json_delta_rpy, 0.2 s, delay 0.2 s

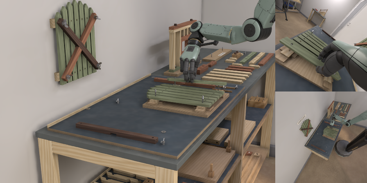R 526 -79 93, -1 12 -99, 3 99 12, 24, tips 19 33 148, 30 76 149, 8 76 150, -13 52 67. Base. Camera -33 1626 580, 43 -86 -29, -90 -44 -2

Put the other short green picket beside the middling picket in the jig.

{"arm": {"position": {"x": 0.3, "y": -1.5, "z": -0.9}, "grip": 0.08}}
